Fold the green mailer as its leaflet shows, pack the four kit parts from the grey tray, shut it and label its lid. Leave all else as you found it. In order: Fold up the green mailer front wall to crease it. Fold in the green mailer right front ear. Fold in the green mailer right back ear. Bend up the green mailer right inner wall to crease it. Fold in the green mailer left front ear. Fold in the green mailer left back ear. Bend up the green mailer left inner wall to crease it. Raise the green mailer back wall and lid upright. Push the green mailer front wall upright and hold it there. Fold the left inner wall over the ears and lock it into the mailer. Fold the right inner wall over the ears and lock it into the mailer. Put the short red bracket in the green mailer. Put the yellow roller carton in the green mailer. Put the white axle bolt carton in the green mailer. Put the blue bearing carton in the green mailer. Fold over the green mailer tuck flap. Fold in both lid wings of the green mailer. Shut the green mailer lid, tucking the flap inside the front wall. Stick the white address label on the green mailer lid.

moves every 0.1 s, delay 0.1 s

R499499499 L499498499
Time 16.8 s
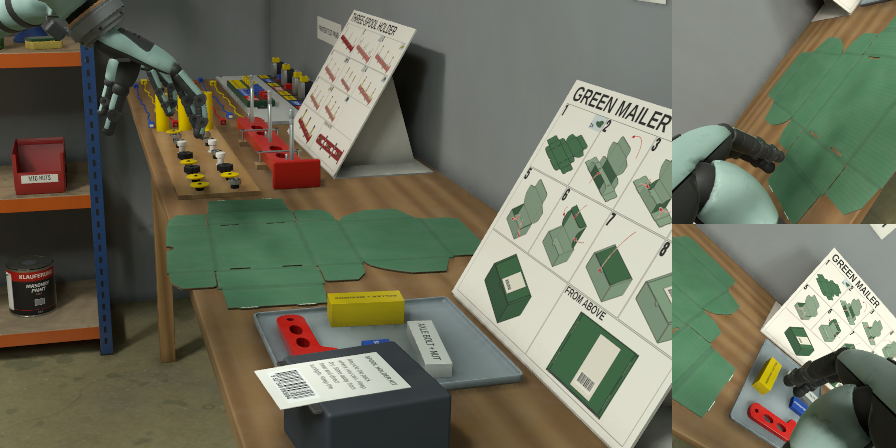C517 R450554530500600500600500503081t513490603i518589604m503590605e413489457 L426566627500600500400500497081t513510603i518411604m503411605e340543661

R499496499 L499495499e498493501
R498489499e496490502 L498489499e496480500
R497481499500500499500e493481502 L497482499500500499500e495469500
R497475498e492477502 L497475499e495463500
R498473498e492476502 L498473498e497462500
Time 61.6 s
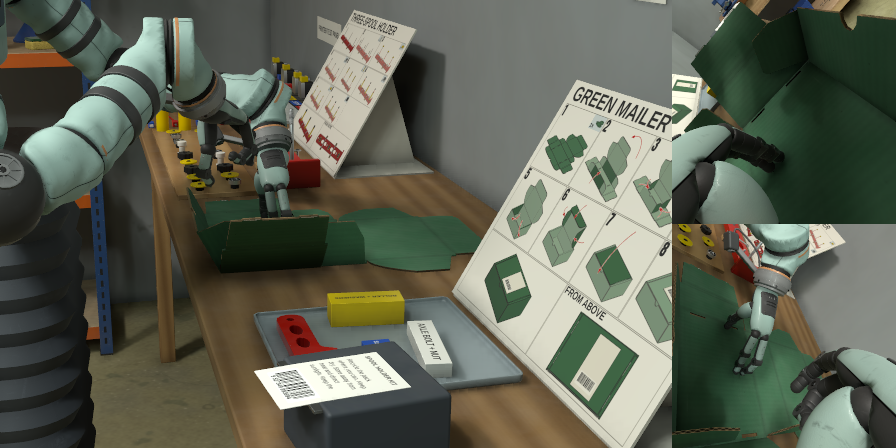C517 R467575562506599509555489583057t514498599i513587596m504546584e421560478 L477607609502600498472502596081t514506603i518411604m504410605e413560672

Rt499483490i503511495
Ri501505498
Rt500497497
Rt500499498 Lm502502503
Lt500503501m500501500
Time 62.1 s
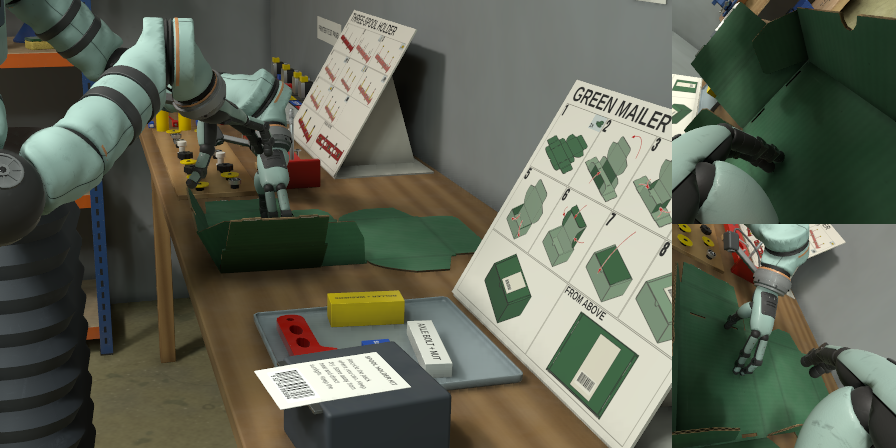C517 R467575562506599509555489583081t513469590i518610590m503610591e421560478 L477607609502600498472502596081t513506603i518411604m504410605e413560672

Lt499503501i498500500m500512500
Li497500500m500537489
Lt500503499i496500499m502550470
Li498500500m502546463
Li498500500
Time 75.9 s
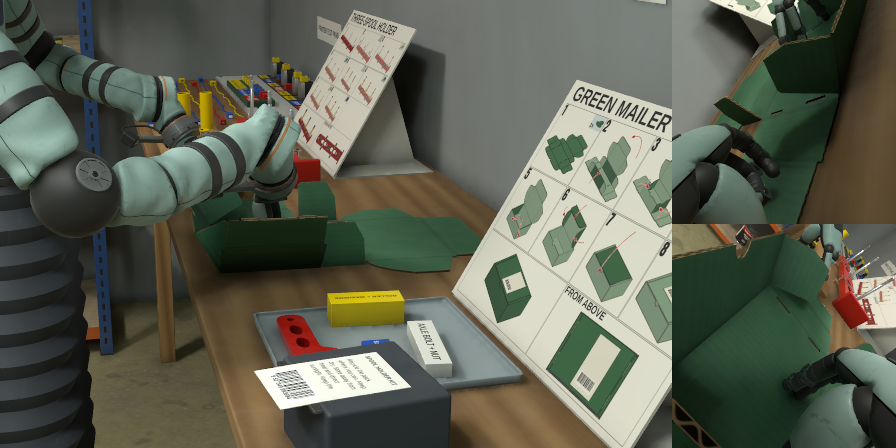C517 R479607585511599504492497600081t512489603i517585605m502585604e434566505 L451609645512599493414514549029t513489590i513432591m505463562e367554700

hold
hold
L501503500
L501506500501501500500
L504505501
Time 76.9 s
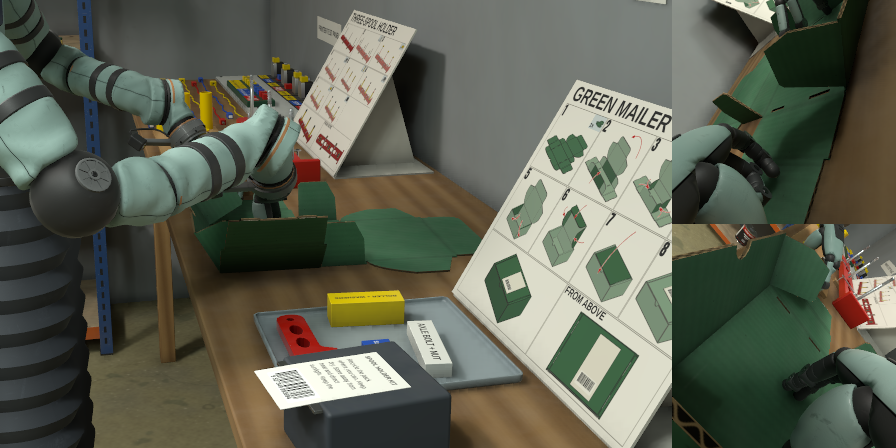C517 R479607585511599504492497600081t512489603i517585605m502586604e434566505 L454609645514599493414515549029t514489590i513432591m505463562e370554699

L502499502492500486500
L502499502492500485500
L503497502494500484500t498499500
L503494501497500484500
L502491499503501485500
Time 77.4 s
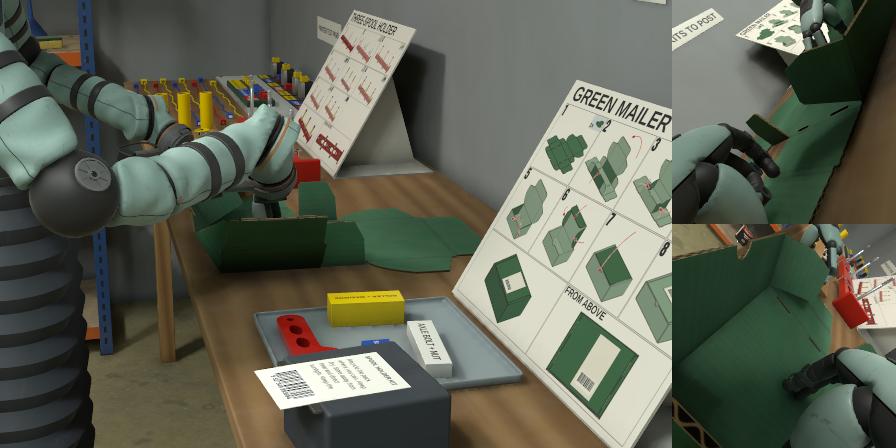C517 R479607585511599504492497600081t511489603i516585605m502586604e434566505 L455607645539590481422543546029t514490591i513432591m505463562e361555698

L502489496509501487500
L503484494512501489500
L503480492514502491500t498498499
L504478489516502493500
L505477487517502495500
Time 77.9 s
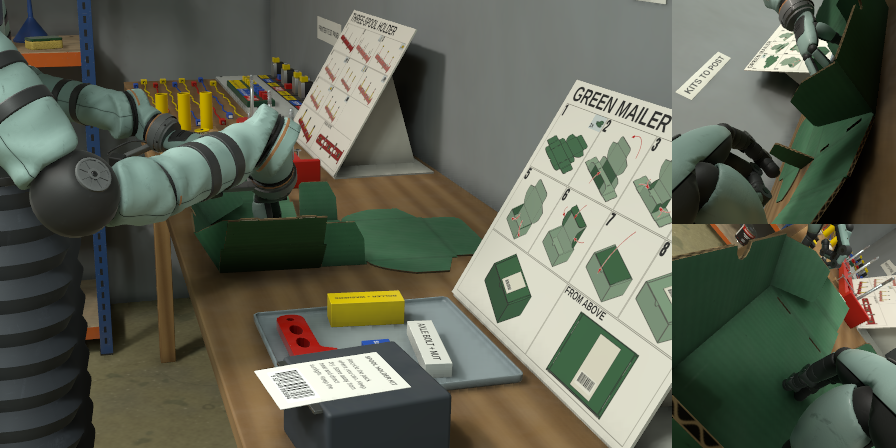C517 R479607586511599504492497600081t512489603i516585605m502586604e434566505 L455598643557582497434548557029t513490591i513432591m505463562e352561691

L507478484516501498500
L507481484512500500500
L504500499498499504500
L500520515484498508500t499498500
L496530520478497511500
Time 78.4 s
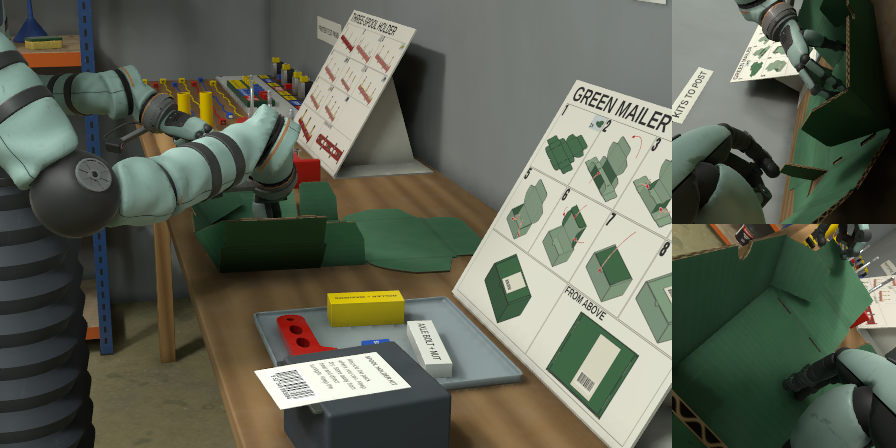C517 R479607585511599504492497600081t512489603i516585605m502586604e434566505 L455593639556583507433540563028t512489590i513432591m505463562e353566686

L495531518477495512500t501499500
L498526514480490510500t501500500
L501518510485486507500t501501500
L501509505492490504500
Lt501501500
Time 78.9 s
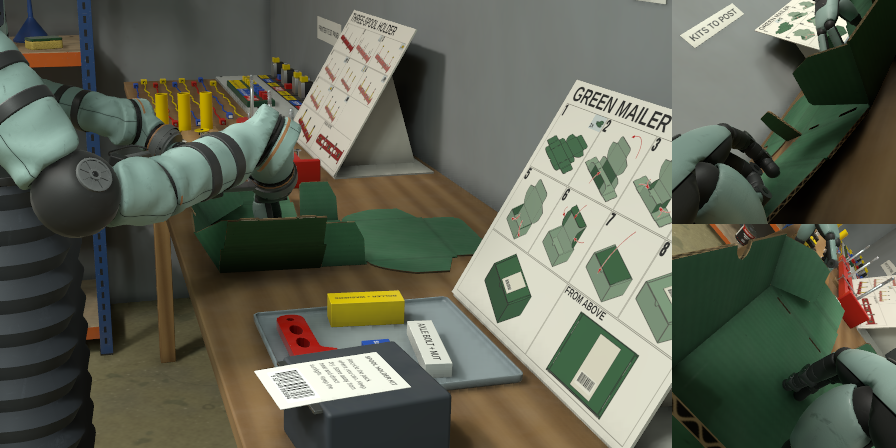C517 R479607586511599504492497600081t512489603i516585605m502586604e433566505 L453607646543589484418546535027t512488590i513432591m505463562e351562689

L502501500t501501500
L502501500500500500500
Lt501501500
L503500501500499500500
L511501503499496500500t501502500
L518499504499494501500
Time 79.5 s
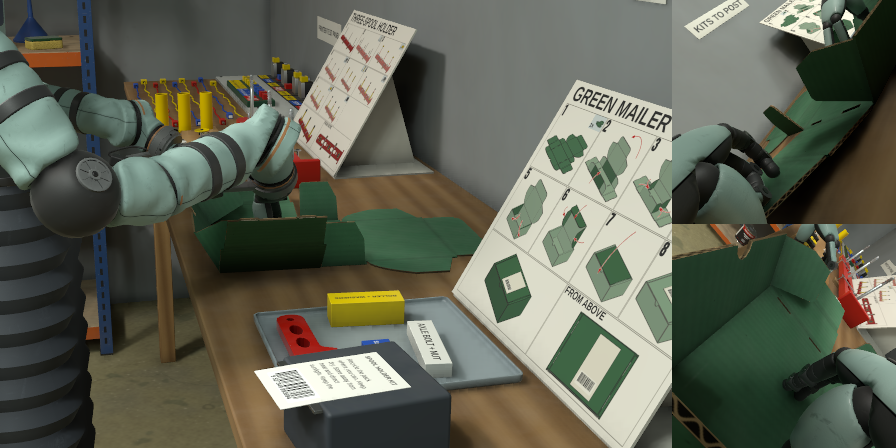C517 R479607585511599504492497600081t512489603i516585605m502586604e434566505 L453607647542589484417545532028t513489590i513432591m505463562e350563688

L516487500501496503500
L510472494502498505500
L507462484502499506500t500499500
L507459476502500506500e521511490
L508462467502502506500t500499500e531512488
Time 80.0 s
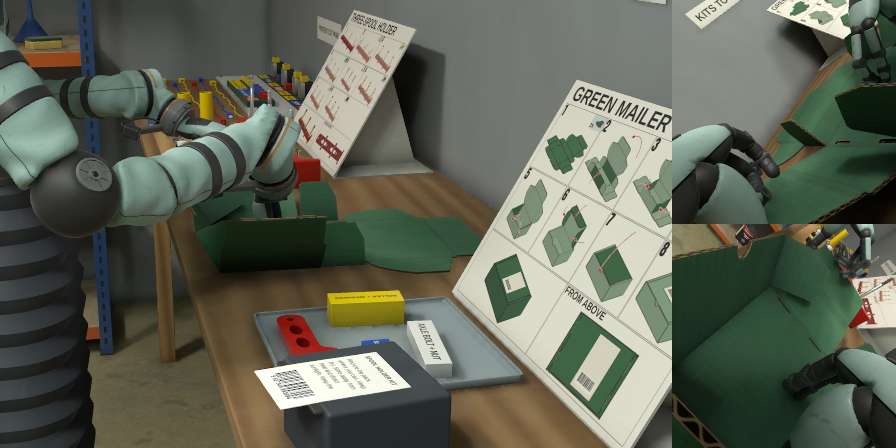C517 R479607586511599504492497600081t512489603i516585605m502586604e434566505 L459594642536593488412538528029t513490591i513432591m505463562e355568683

L510468460502504507500e541512487
L511478456503505508500e546511482
L511486455503505508500t500499499e546510476
L510494459502505507500
L507499469502505506500
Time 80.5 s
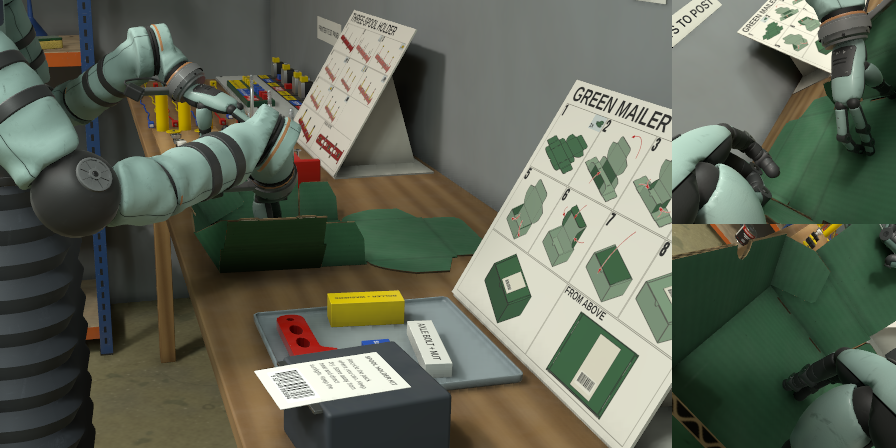C517 R479607586511599504492497600081t512489603i516585605m502586604e433566505 L462581619523597491410525537030t509490592i513432591m505463562e376575673

L496498496501507505500t505498498
L485494523501510505500t508497498
L483486531502512506500t508498498
L488480527503512507500t505499499
L496486516503507505500t500501500
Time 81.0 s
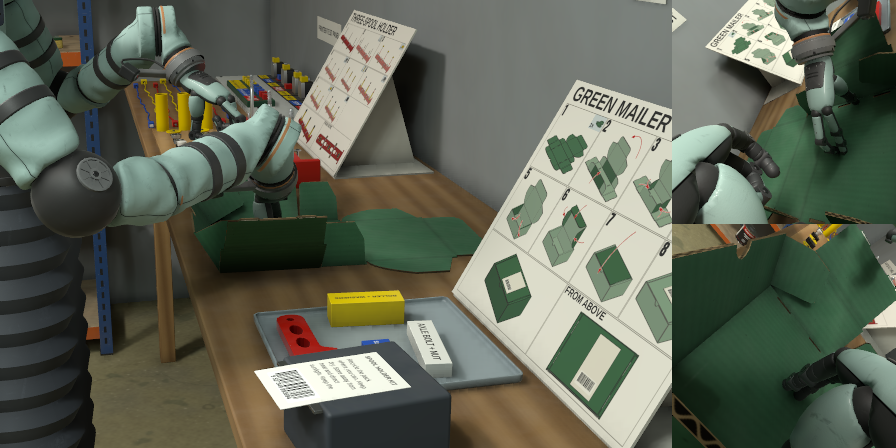C517 R479607586511599504492497600081t512489603i517585605m502586604e434566505 L456577623512599492417514554027t515487590i513432591m505463562e382570680

L501495505t498502501
hold
hold
hold
Li500500501
L502500501t501503505i500496507m499500507
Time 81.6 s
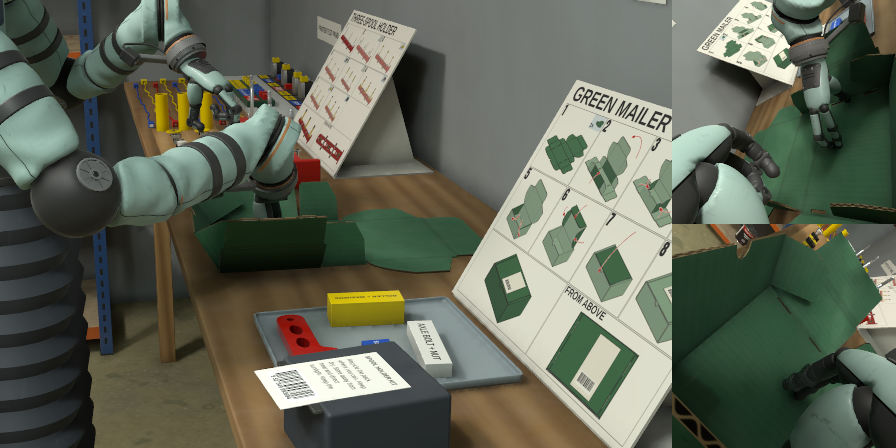C517 R479607585511599504492497600081t512489603i517585605m502586604e434566505 L455575626509599494419511557029t513489591i513432591m505463562e384565686

Lt501509511i501488512m499492525
Lt502516512i503482511m498469539
Lt500517507i504485505m499450533
Lt500511502i503495501m499456516
Lt498505500i502498500m500477502
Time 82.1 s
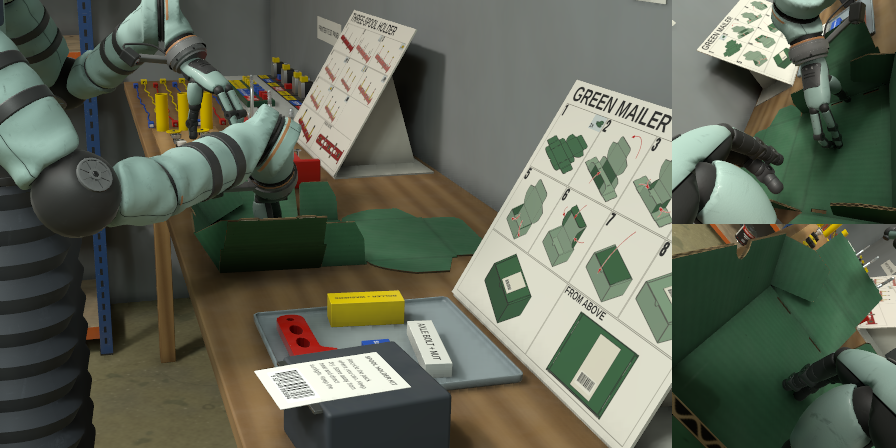C517 R479607585511599504492497600081t512489603i517585605m502586604e434566505 L455575626509599494419511557075t515507604i516412604m504427605e384565686

Lt498503499m500491499
Lm500496500
hold
L510500501501503502500t500492501i500504500m500506500
L535502501504511506500t500486501i500509500m500512500e540487500
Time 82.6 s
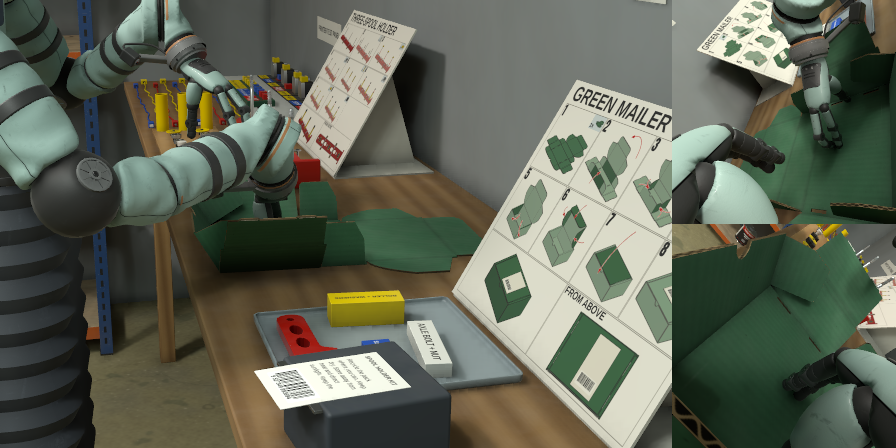C517 R479607585511599504492497600081t512489603i517585605m502586604e434566505 L457575626508600495419510558081t513509603i517414605m504412605e386564686

L557503502507518510500t500484501i500510500m500512500e564477494
L566503502508522512500t500486500i501508499m500512500e572469486
L564505502509525513500t500486500i501509499m500512500e571465476
L556508501510527513500t500488500i500511500m500512500e565464466
L545511500511528513500t500494500i500512500m500511500e557464458
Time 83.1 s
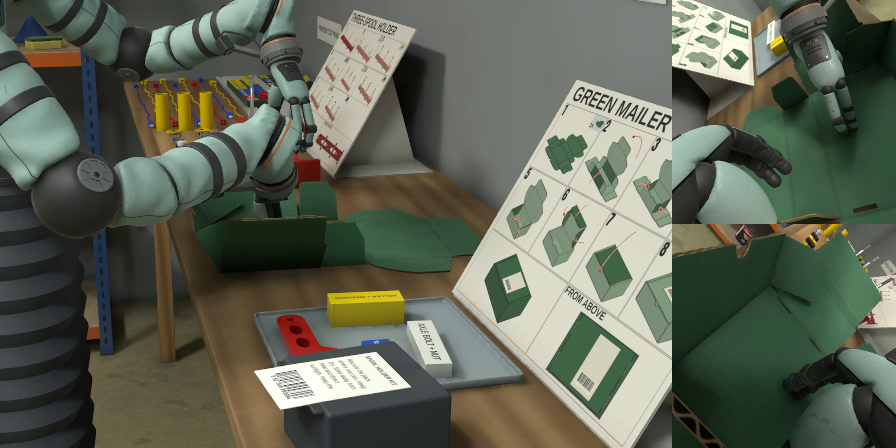C517 R479607586511599504492497600081t512489603i517585605m502586604e434566505 L485578627488599510448485584046t513488604i518429605m504430605e416552679

L531514499511527513500t500497500i500505500m500505500
L518518499509523511500t500498500i500505500m500504500
L508526500505513505500t500495499
L502532501502504501500t500501500i500501500m500501500
L500530501t500497500i500503500m500502500
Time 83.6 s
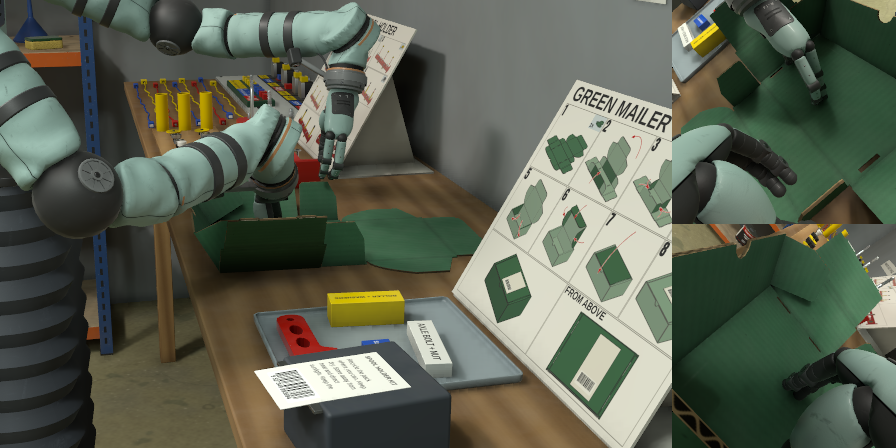C517 R479607585511599504492497600081t512489603i517585605m502586604e434566505 L496589627478593531487466593030t513481604i518439605m504439605e437538658

L501525501t500501501i500501500m500501500
L501522500m499500500
L501518500t500501500m500499500
L501510501
hold
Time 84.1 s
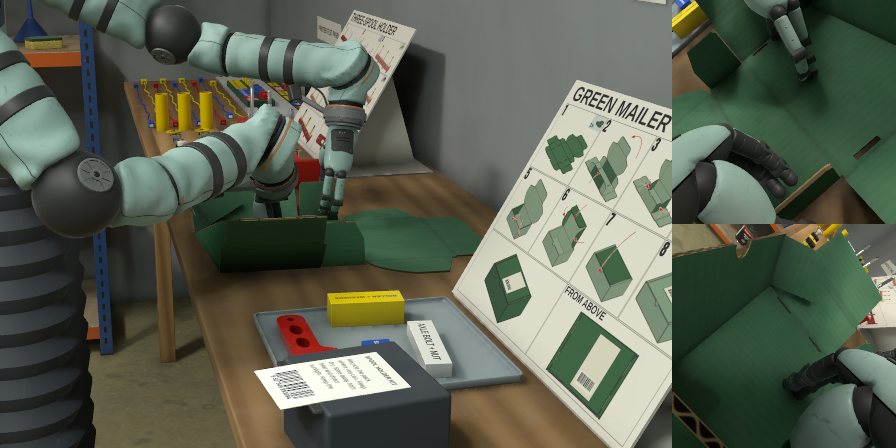C517 R479607585511599504492497600081t512489603i517585605m502586604e434566505 L496601627478592531487466593030t513482605i518440605m503439605e437541652

hold
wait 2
L500500500
hold
L500499501
hold
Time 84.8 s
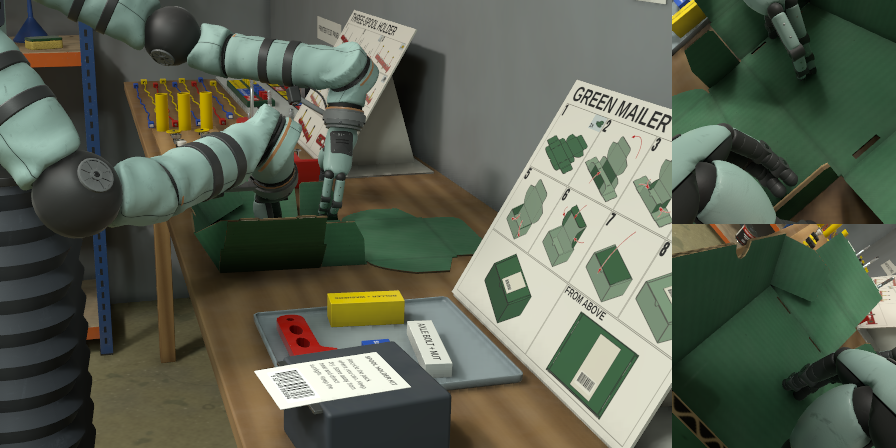C517 R479607585511599504492497600081t512489603i517585605m502586604e434566505 L496601627478593531486466593030t513482604i518440605m504439605e437541652

hold
Lt500499500i500501500m500501500
Lt500495500i500505500m500505500
hold
Lt500496500i500505500m500505500
Lt500496500i500505500m500505500
Lt500496500i500505500m500505500
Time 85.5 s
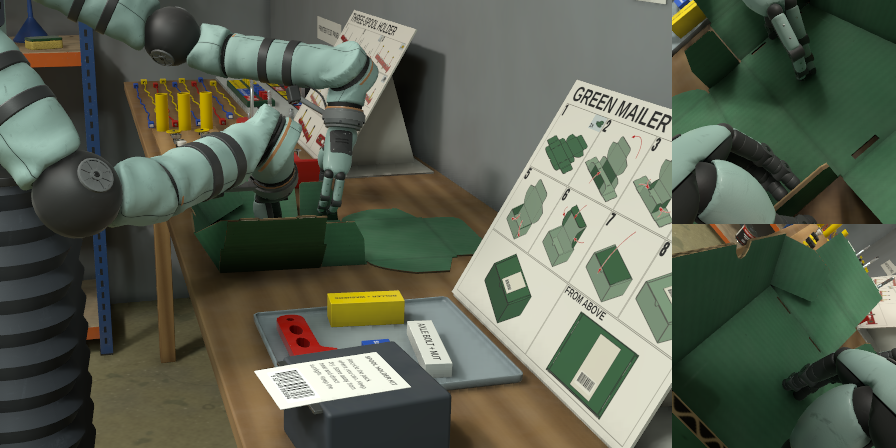C517 R479607585511599504492497600081t512489603i517585605m502586604e434566505 L496601627478593531486466593021t513478604i518445605m504444605e437541652

Lt500496500i500506500m500505500
Lt500496500i500506500m500505500
Lt500496500i500506500m500505500
Lt500496500i500506500m500505500
Li500504500m500505500
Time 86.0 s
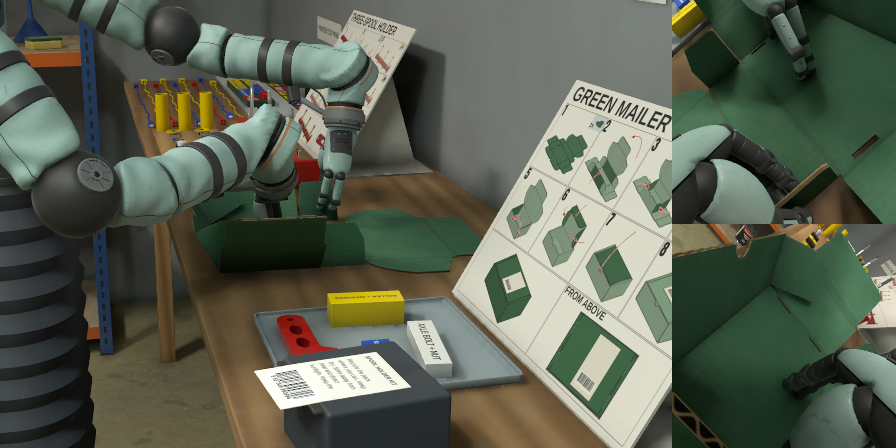C517 R479607585511599504492497600081t512489603i517585605m502586604e434566505 L496601627478593531486466593007t513472604i518453606m504452605e437541652

Lt500496499i500505498m500502499
Lt501490497i499509496m500503498
Lt502484494i499512494m500505496
Li499513494m500506496
L499497502501500495500t501488495
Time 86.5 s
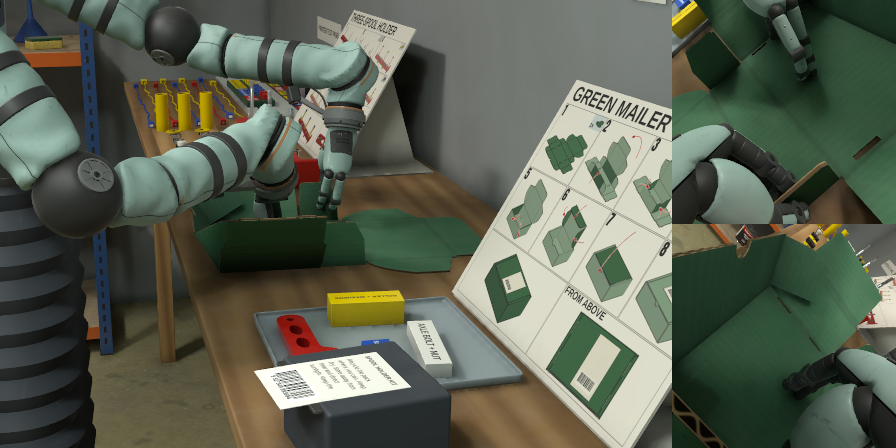C517 R479607585511599504492497600081t512489603i517585605m502586604e434566505 L496601627478593530486466593000t513467603i519455606m503454605e437541652

L495493502503500487500
L491491502504500481500
L487490501504500478500
L484490499503501483500
L482489497501501491500
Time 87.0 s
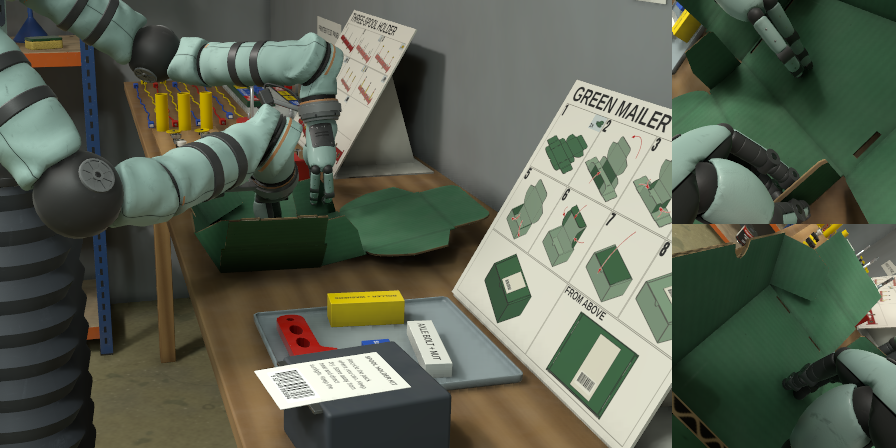C517 R479607586511599504492497600081t512489603i517586605m503587604e434566505 L493599627503594535477466591000t514467603i521455606m503454604e425551666

L482491496501500497500
L481494495
L480498495i496513494m501503499
L480501496
L481505496t503486494
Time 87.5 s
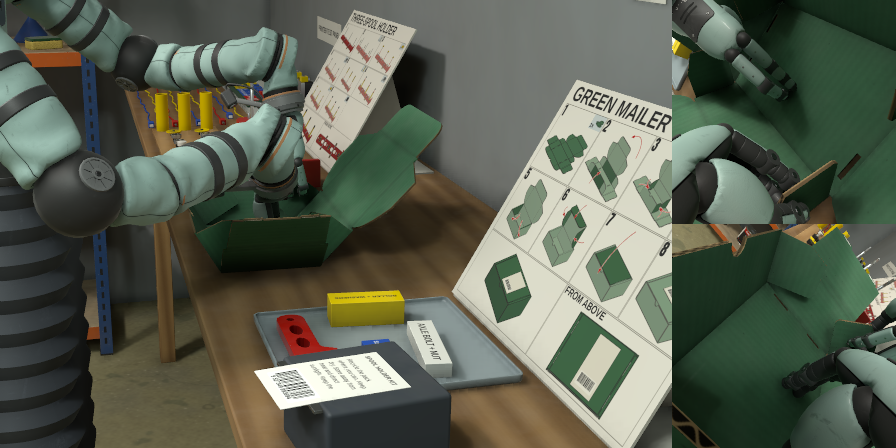C517 R479607586511599504491497600081t512490603i518586605m504587604e434566505 L484596625511592537474467591000t512468604i520456605m503456603e418555673

L483508496
L486510497
L489510498
L493508499t504486495i498511495m500501500
hold
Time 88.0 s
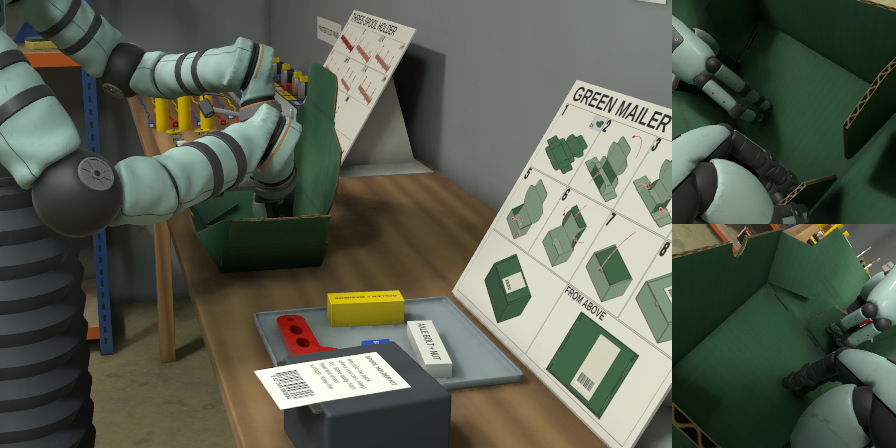C517 R479607586511599504491497600081t511490603i518586605m504587604e434566505 L476600624511592536474467591000t512468603i518457605m504456603e412558675

hold
hold
R501502500496500501500t502501500i500503499m500502501
R500490502496499501500t500495498i500509496m500508498
R499473505t503486493i500517491m500516492
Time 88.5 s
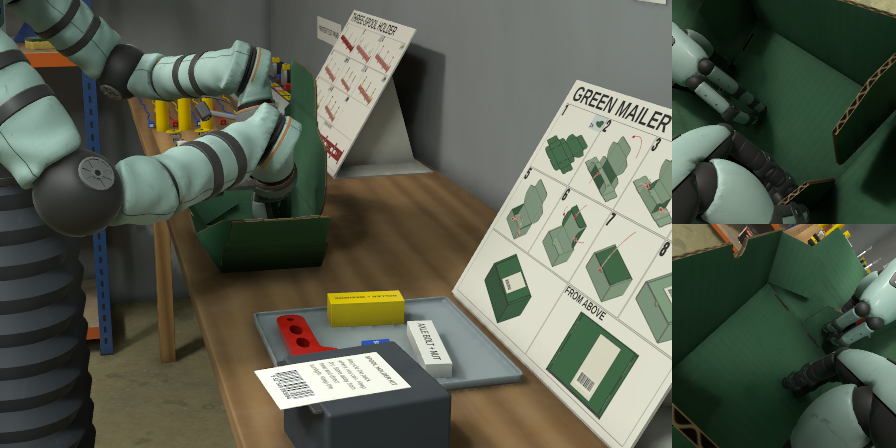C517 R479607586510599502491499600081t511490603i518586605m504587605e434565505 L475601623511593536475467591000t512468604i516457605m504456604e412559675

R498457504499503502500t503482489i500518489m500517489
R495451498499517511500t505486490i500515489m500513491e514485493 L498501501500500500500
R493453491500531520500t498489491i500508493 L498501500
R492469486506537520500t498496497i500504495m500502499
R490488483513539517500t498499499
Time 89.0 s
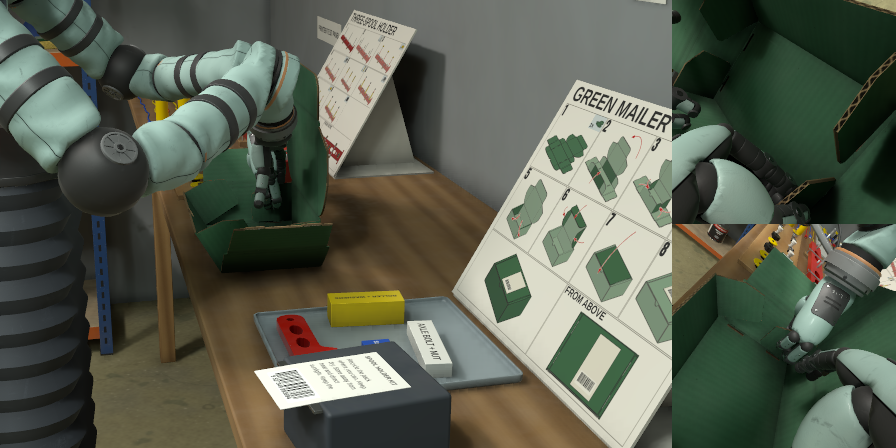C517 R477586585494600500515501599081t515472592i518605595m504607593e441559502 L475601623511593536475468591000t513469604i516457605m504456604e412559675

R488497482518540514500e453527476
R487500481520540512500e439533483
R486501481521540511500e430532491 Lt504485494i500510495
R485501482521540510500e423530503
R484502481521540510500e416527517
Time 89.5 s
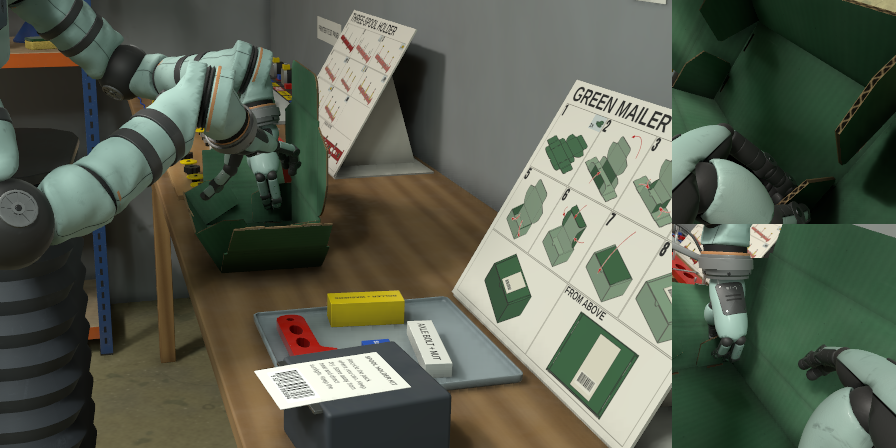C517 R470583577484589543580486558081t513471591i518607592m504607594e414571491 L475601623511593536475468591000t513469604i516457605m504456604e412559676

R485502482520538510500
R490501488512524506500
R496501496
hold
hold
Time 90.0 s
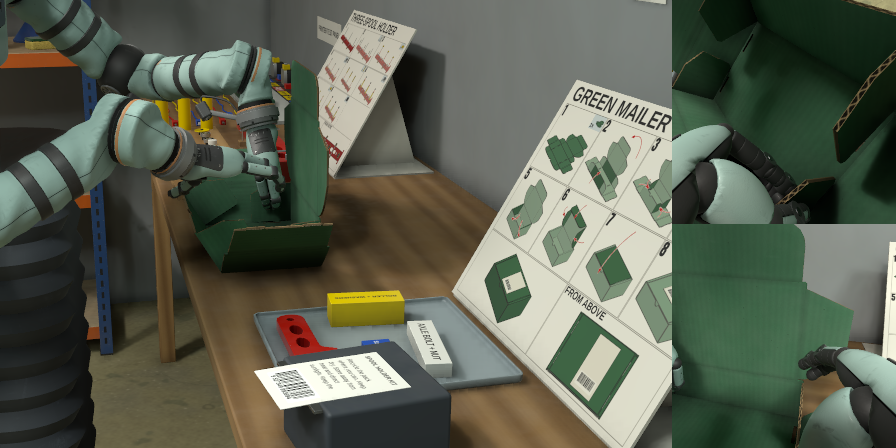C517 R465583571503572570599489507081t513471591i518607592m504607594e383580500 L475601623511593536475468591000t513468603i516457604m504456604e412559675

hold
Lt502485494m500500501
L499501501
R497498501
hold
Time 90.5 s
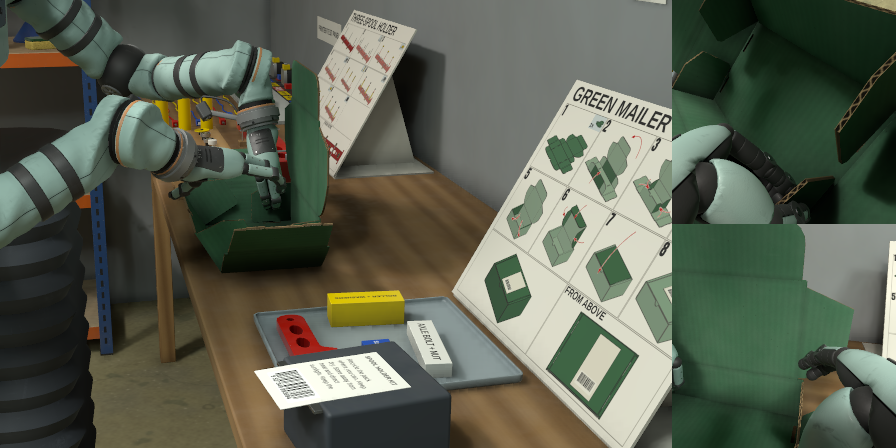C517 R465583571503572569599489507081t513471591i518607592m504607594e383580500 L475601623511593536475468591000t513468603i516457604m504456605e412559675

R499498501
hold
hold
R503509501501502496500
R506519502501503492500
R506521503500503492500
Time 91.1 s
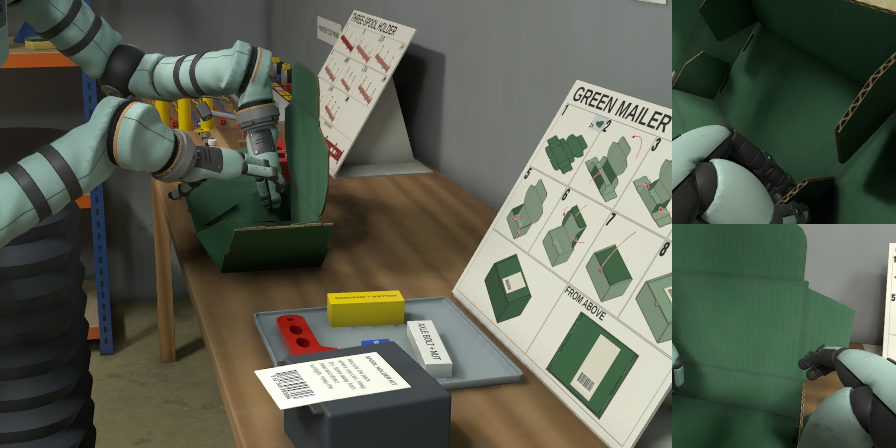C517 R466584571506571570599487506081t513471591i518607592m504607594e381580501 L475601623511593536475468591000t513468603i516457604m504456605e412559675

R505519504500503495500
R506516503500503499500
R506513503499503504500 Lm500501499
R503509505497506508500e501504519
R501508507495511509500t497501501e497505527
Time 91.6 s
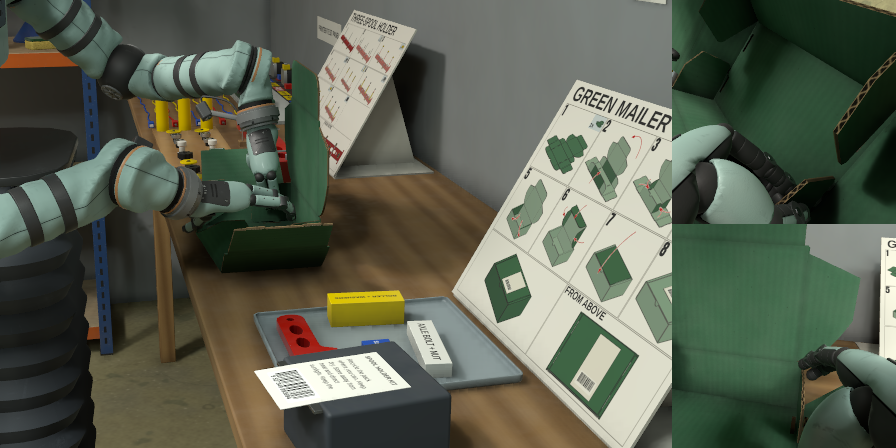C517 R469595573513571569598482500081t516470591i518607592m504607594e379581505 L475601623511593536475468591000t513468603i516457604m504456605e412559675

R501506511492517507500t496502501e492504537
R501505513490520505500t495502501e491502543
R501503513490519503500e492500539 Li501510496m500502499
R502502511492517501500t497502502e496499532
R502502507495511499500t499502502e498499519
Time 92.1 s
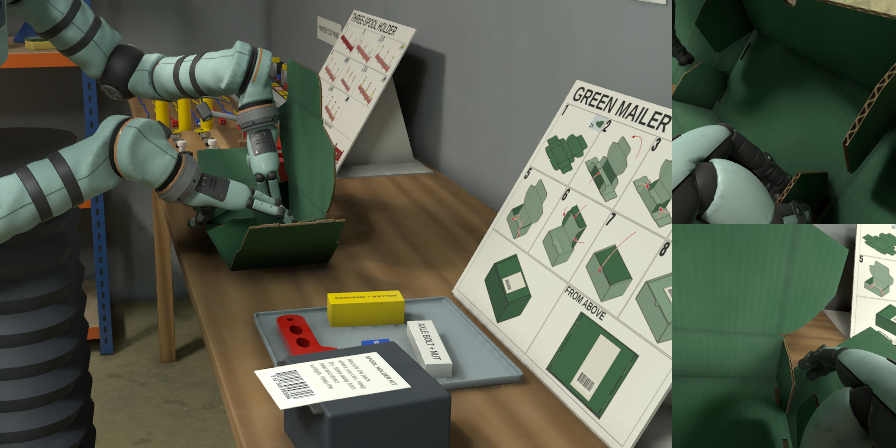C517 R470597577521583552596494472081t511471591i518607592m504607594e376582526 L475601624511593536474467591000t514469604i518456605m504457603e412559675

Rt500502502
hold
Rt501502501
Rt502501501
hold
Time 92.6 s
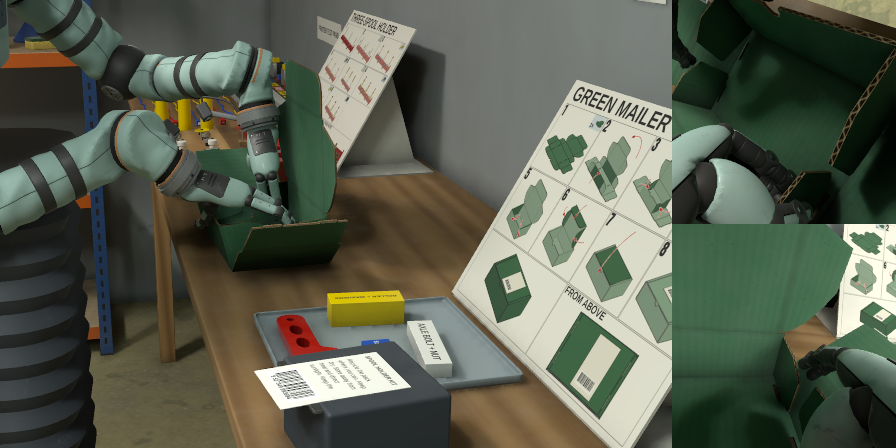C517 R471598579524584548594493466081t511472592i518607592m504607594e376582528 L475601624511593536475468591000t515469604i519457605m504458603e412559675

hold
Rt501500500
R501499501500498499500t501497497i500503497m500503497
R503498503499495497500e514502484
R503497504498493497500t501497497i500502498e520503477 Lt499484493i498509496
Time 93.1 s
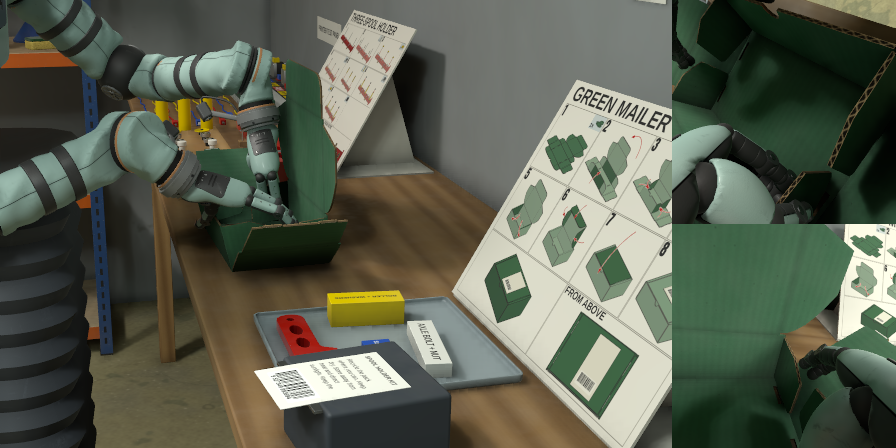C517 R471598579525584549594491468081t512471591i518609591m504609592e376582527 L475601624511593536475468591000t515469604i519457605m504458603e412559675

R502497503498494497500t501498497e516502482
hold
R500498500500499499500
hold
Rt501499499
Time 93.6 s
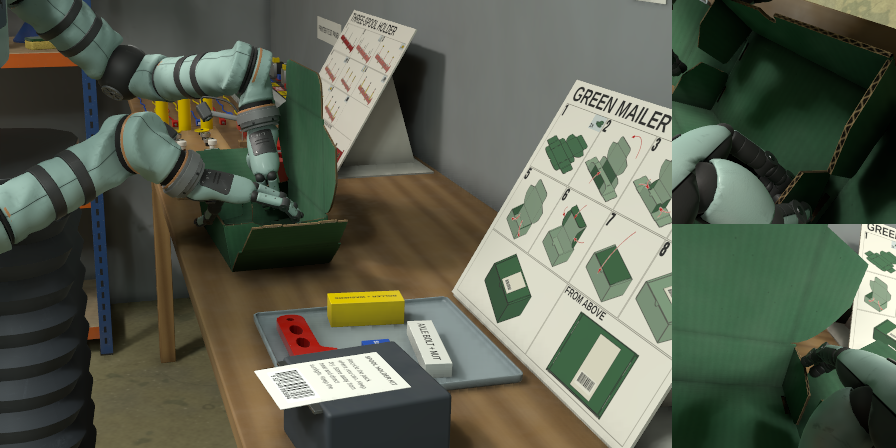C517 R472597580524584548596487475081t513469588i518610590m504610591e382583520 L475601624511593536475467591000t514469603i518456605m504458603e412559675

Rt502499499
Rt502499500
hold
R500498499t500499500
Rt499499499 Lt499485494
Rt498500499
Rt498500499
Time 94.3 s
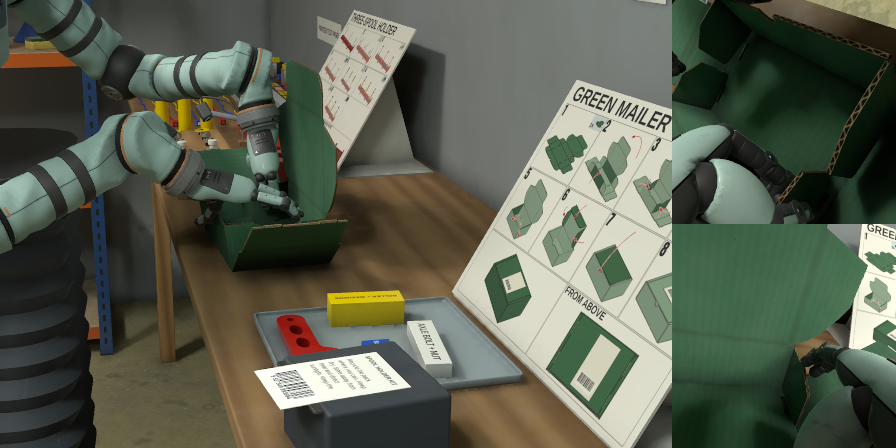C517 R472597580524584548596487475081t514468589i518610590m504610591e383583519 L475601624511593536475467591000t514469603i518456605m504458603e412559675

hold
R500499499e503500497
R501500498502499502500e507499492
R501502497504498504500e509499490
R500502498503499505500e509500491
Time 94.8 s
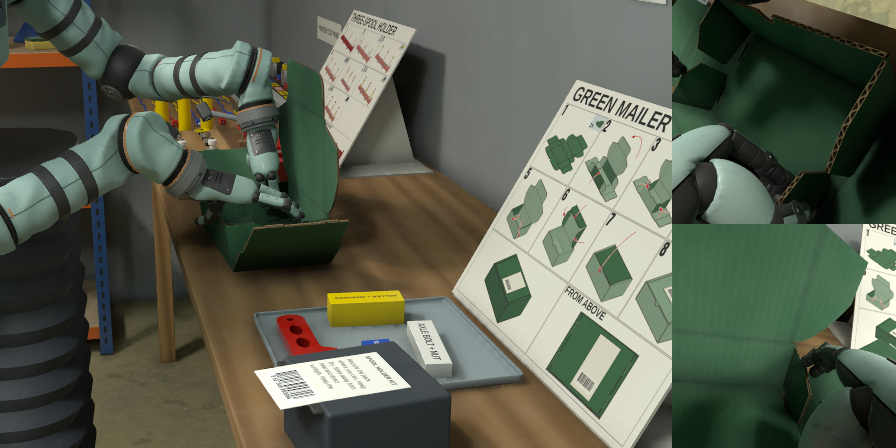C517 R472597580522584550596489476081t512469588i518610590m504610591e384583518 L475601624511593536475468591000t514469603i518456605m504458603e412559675

R500502499501500504500t500500501
R500501500500501503500e506500498
R500501501499503502500i499499501e506500498
R501501502498504501500t501500500
R501501503497506501500i498498502e503501510
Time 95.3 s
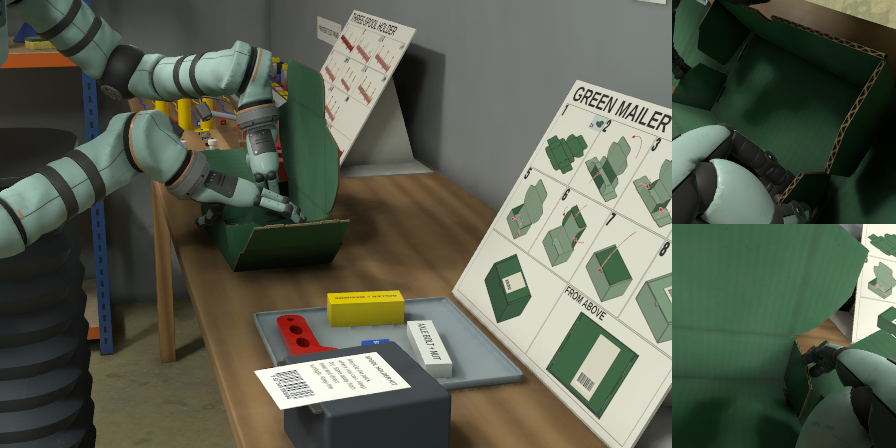C517 R472598580520584550596494473081t512469589i520611588m504610591e388583515 L475601624511593536475467591000t514469603i518456605m504458603e412559675

R501501504497507502500i497498502
R501501504497507502500e503500512
Ri496497502 Lt498485494
hold
R500501500500501501500t501500500
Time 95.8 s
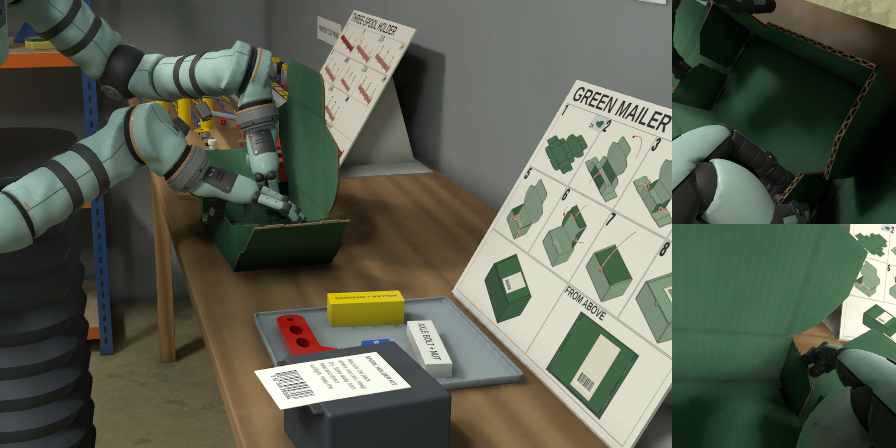C517 R473598582524586545593493464081t512469589i519611589m504610591e389583520 L475601624511593536475468591000t514469603i518456605m504458603e412559675

Ri497497502
Ri497497502
Lt499488496i499507497
R502502499501497501500e506500493 Lt499495499i500503499
R503502498502495502500i497496503e511499485 Lt500501500i500499500
R503502498502497502500 Lm500498500
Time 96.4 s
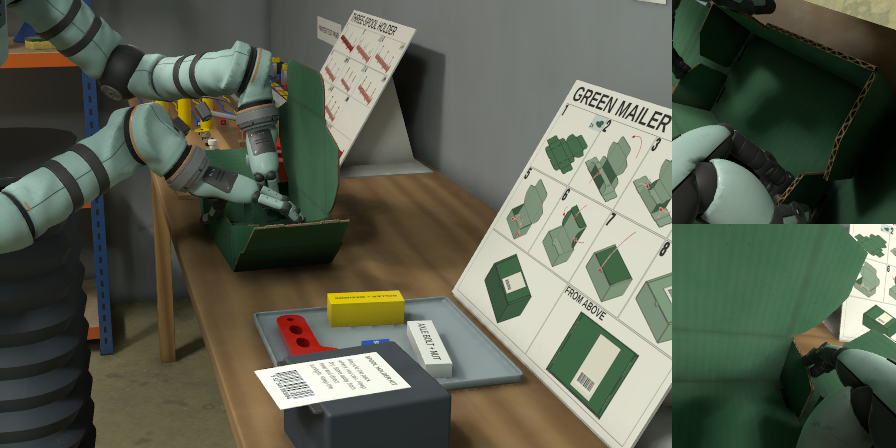C517 R473598582524586545594492466081t513469589i518611589m504610591e390583519 L475601624511593536475468591000t513470604i517456605m504458603e412559675

L500498499t500501499i500498500m500497500
L498487499t500501499i500497500m500497500
L495473499499499500500t500505500i500493500m500493501e504493506
L492464502493489503500t500512500i500487500m500487501e500492511
Ri497495503 L488462506486478507500t500516501i500483501m500485502
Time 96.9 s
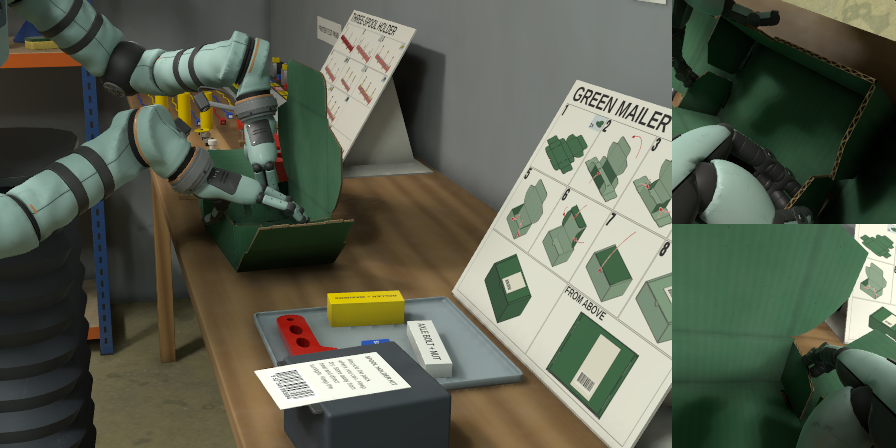C517 R474598581523585547594493468081t513469589i518611589m504610591e392583516 L474595623511593536474468591007t513473603i517452605m504454603e412557677

L487468511483473508500t500515501i500483501m500484502
Ri497495504 L489475516482472508500t499508501i500489500m500488501
Ri497495504 L490481521483471506500
Ri497494504 L489486525484470503500t500501500e464505519
L488489529484469502500e458507517
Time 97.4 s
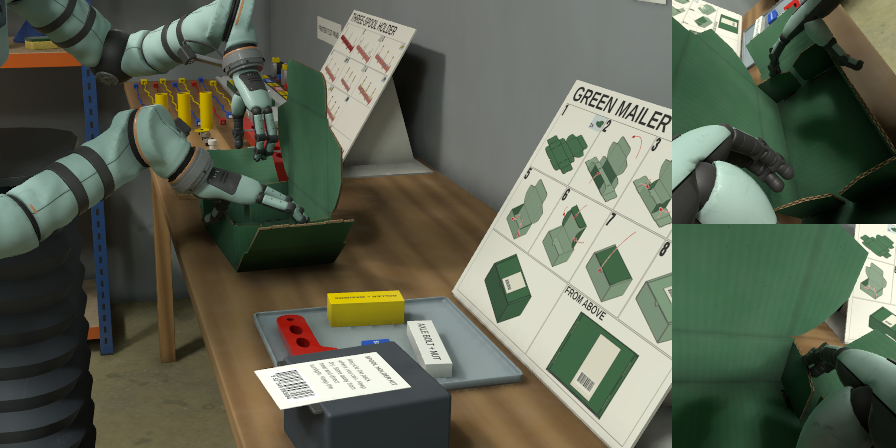C517 R474598581523585547594493468081t513469589i518611589m504610591e392583516 L467580630488599505435488575045t513490605i518432605m504433605e404554688

Rt499500500 L487491532484469503500m499499500e455505515
L485495535485470503500e451505512
L482500537486470502500e446506507
L477506540486470502500e439507502
L473512541487471502500e436507495
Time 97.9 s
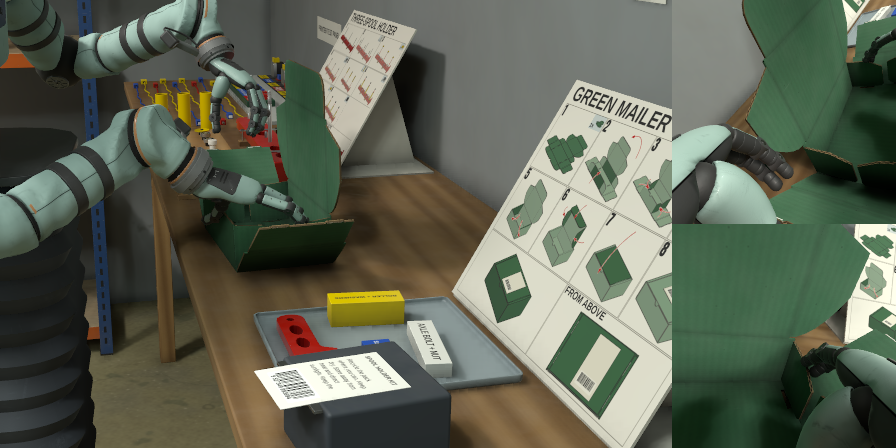C517 R474598581523585547594493468081t512469589i518610590m504610591e392583516 L460577647491595469404500527046t513490605i518431605m503432605e377557696

L480521528491477501500
Rt501500500 L492529510495486501500
L503534495498493501500
L508534487
L506521490
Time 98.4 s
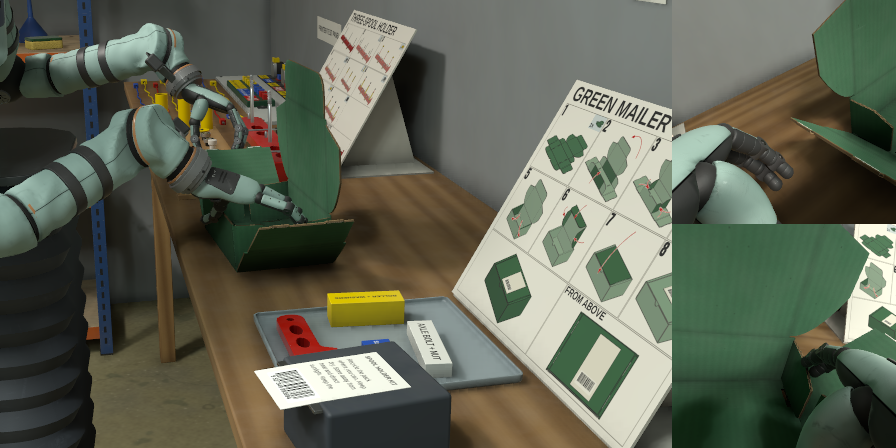C517 R473598581523585547594493468081t513469589i517610590m504610591e392583516 L452589658504588453400500491046t513490605i518431605m503432605e356564689

L502506496
hold
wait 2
L501499499
hold
Ri498496503 L501499498
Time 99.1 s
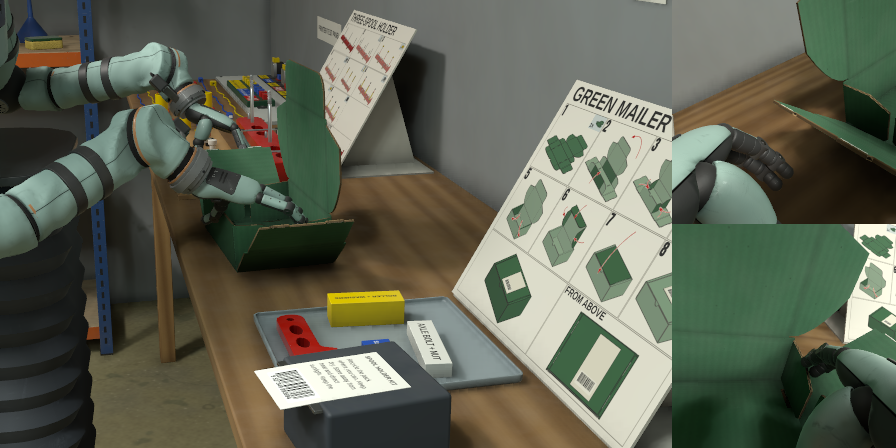C517 R473598581523585547594493468081t513469589i517610590m504610591e392583516 L454595656504588453400500491046t513490605i518431605m503432605e357567686

hold
hold
R501502499501498501500t500501500e506499492
R502501498502496500500e510498485
R502501497502495500500
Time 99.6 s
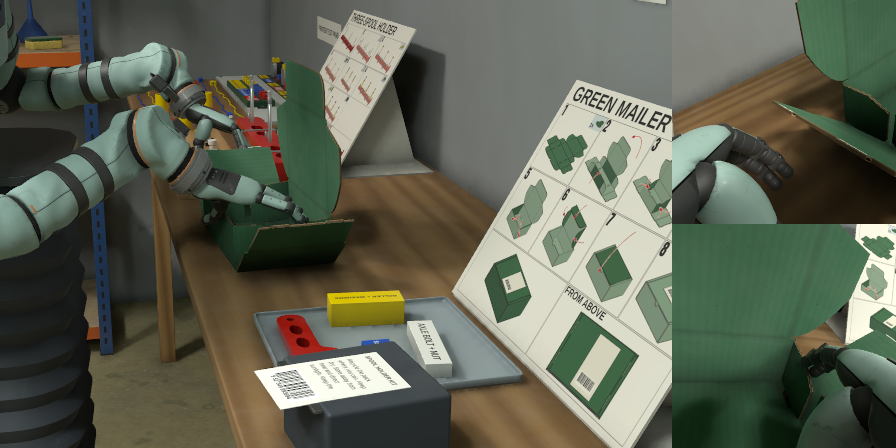C517 R473598581523585548595492469081t513469589i517610590m504610591e393583515 L454595656504588453400500491046t513490605i518431605m503432605e357567685

R503501498502495500500
R502501499i499496502
Rt501500500
hold
hold
